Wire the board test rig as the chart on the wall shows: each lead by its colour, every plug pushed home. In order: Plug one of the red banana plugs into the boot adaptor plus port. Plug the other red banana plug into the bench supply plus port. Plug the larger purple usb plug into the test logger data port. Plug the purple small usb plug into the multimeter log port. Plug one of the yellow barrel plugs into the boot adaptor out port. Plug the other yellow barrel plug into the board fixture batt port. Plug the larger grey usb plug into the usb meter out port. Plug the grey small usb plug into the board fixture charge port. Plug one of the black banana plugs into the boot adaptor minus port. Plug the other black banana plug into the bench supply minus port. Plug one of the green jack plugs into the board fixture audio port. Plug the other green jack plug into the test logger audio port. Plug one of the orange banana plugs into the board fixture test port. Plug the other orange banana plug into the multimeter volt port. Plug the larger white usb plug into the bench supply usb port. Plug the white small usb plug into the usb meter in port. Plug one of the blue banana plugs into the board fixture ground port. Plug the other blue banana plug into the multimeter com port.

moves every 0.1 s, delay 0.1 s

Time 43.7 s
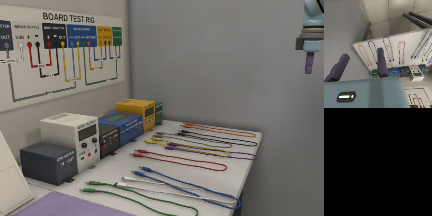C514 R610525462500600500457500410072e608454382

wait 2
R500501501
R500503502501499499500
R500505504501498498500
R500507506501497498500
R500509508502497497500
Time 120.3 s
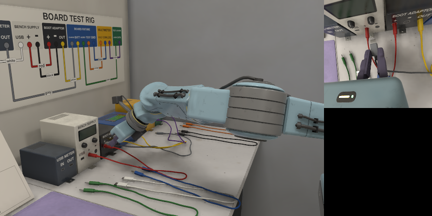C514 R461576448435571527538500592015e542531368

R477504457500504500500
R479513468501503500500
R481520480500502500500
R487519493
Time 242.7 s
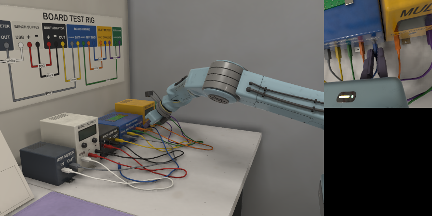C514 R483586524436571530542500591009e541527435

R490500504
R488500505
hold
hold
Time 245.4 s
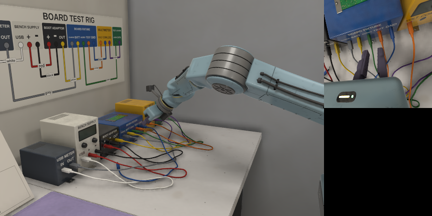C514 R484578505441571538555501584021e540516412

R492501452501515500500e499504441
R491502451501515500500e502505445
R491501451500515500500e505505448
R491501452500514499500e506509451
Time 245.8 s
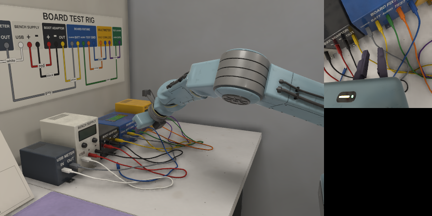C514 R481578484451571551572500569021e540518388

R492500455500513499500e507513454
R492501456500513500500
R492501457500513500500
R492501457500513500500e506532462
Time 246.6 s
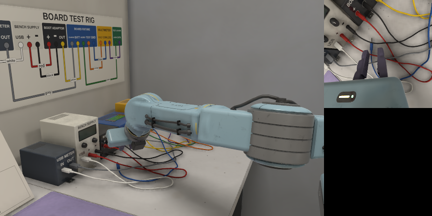C514 R474579444475571566593499536021e547538356

R494506477500510500500
R496507490
R497505499
hold
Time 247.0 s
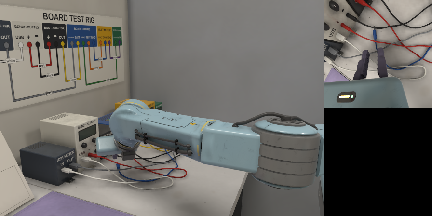C514 R472581439481571568596499528021e547542355

hold
hold
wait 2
R497501511500501500500
R493503522500502500500
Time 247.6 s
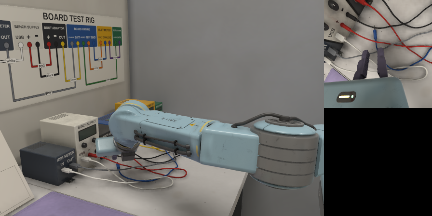C514 R472581439481571568596499528021e546543356

R492506527500502500500
R493508524500502500500
R494515518500503500500
R496523511500503500500
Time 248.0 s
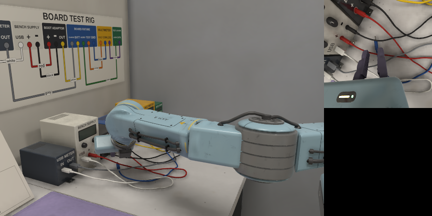C514 R469584450484571568597499524021e541546366

R499523504
R500519501
R500514500
R500510500
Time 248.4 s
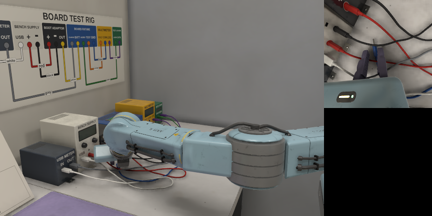C514 R468593452485571569598499522021e540551367

hold
hold
R500501500500500500479
hold
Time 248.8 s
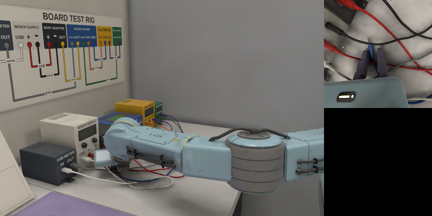C514 R468595452485571569598499522021e540552367

hold
hold
hold
hold
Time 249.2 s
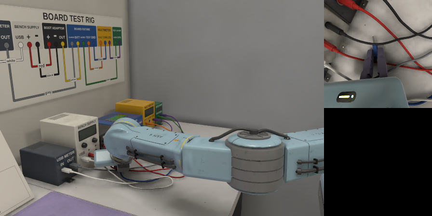C514 R468595452485571569598500522010e540552367

hold
hold
R502498494
R503496487
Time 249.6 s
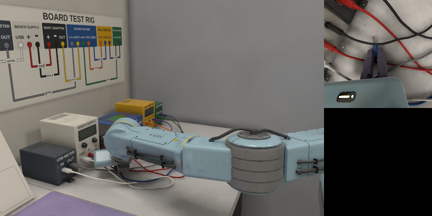C514 R468595451485571569598499522009e540552366

R504491483
R504487485
R502480491
R501476499
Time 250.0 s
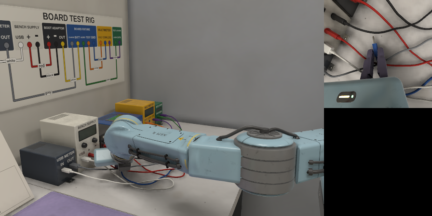C514 R470589445485571569597499522009e543548361

R502478510500499500500
R503482519500498500500
R504486525500493500500
R504488526500487500500
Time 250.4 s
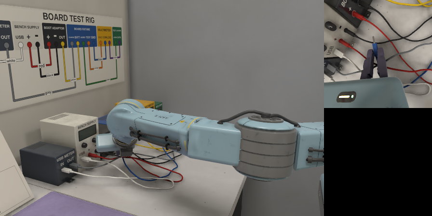C514 R470582450483571568597499525009e542543363

R505490525500484500500
R506493525500484501500
R508496525500485500500
R509498524500485500500
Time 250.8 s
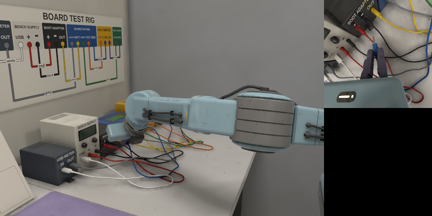C514 R473578461467571562589500546009e542533367

R510500523500485500500
R510500522500485500500e500476522
R510500522500485500500e498485523
R510500523500485500500e498486525
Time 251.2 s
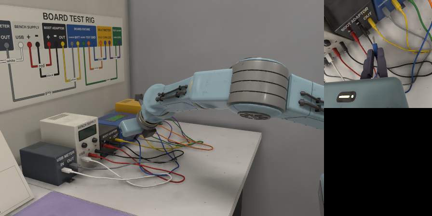C514 R478578472453571553575500567009e542519378

R510499524500484500500e498487528
R511500525500483500500
R511501525500483499500
R511500525500483500500
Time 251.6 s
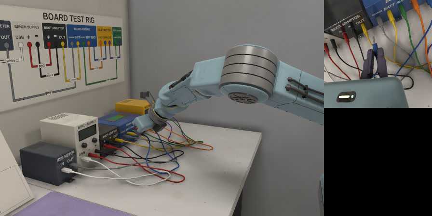C514 R482578482443571542559500581009e541515388

R511500526500486500500
R512500526500491500500
R509500520500495500500
R505499510
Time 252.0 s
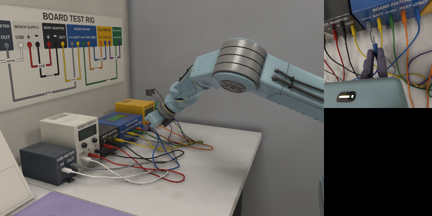C514 R487578494436571531544500590009e541513405

hold
R500500500
hold
R502500506
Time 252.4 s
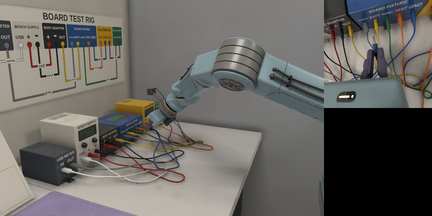C514 R487578494436571531543500590009e541512405

R505501516e498505512
R507501524
R507501527
R508501526
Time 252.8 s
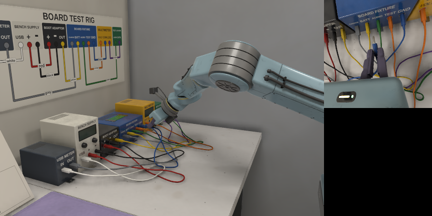C514 R490578503436571531543500590009e541514413

R508502527
R507501526
R508501526
R508500526
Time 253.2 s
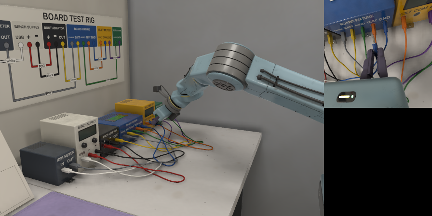C514 R493579515436571531543500590009e542516424

R507500524
R505500518
R502500509
hold
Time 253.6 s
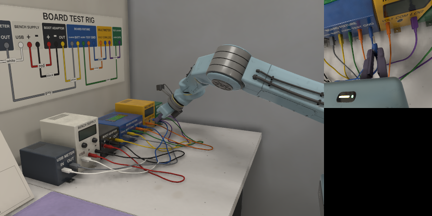C514 R495579522436571530543500590009e543517431

hold
hold
R504501508e500505506
R507501516
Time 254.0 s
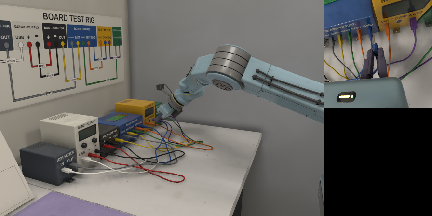C514 R495579522436571531543500590009e543517431

R508501520
R508500518
R508502519
R506504519
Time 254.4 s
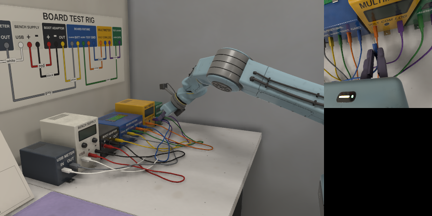C514 R499579531436571531543500590009e544519437

R504508517
R502511515
R499512510
R498510506
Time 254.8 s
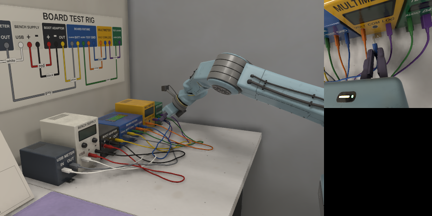C514 R500584538436571530543500590009e546523446

R498507503
R499505502
hold
hold
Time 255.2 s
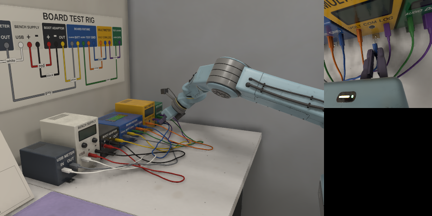C514 R499586539436571531543500590009e546525447

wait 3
R495500502498501497500
R490500504497502494500
R491500504
R493499503
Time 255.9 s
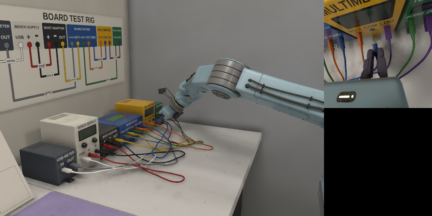C514 R497586540440574530545500589009e546527448

R494500503
R495500503
R496500502
R498500502
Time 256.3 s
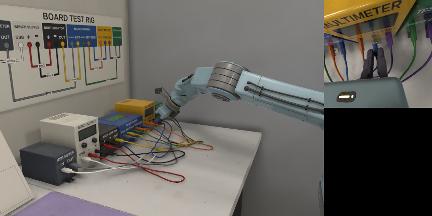C514 R495586541441575530545500589009e546528450

R498500501
hold
hold
R500500500
R502500499
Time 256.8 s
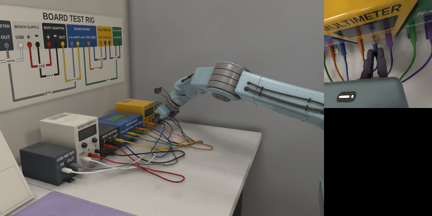C514 R494586541441575529545500589009e547528450

R502501499499500498500
R501501500499500497500
R500501500499500497500
R499500500
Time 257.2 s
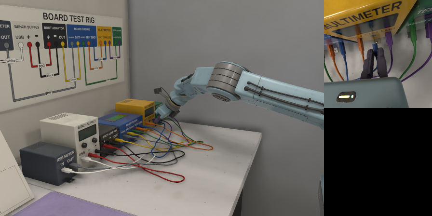C514 R495586541442576529545500589009e547529450

R498500501
R497501501
R497500501
R498500501
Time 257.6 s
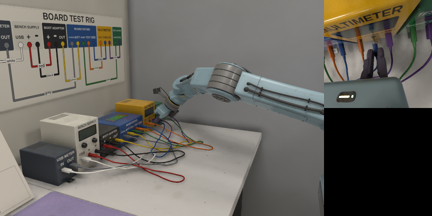C514 R494586541444577529545500589009e547529451

hold
hold
hold
R497499502
R494499503
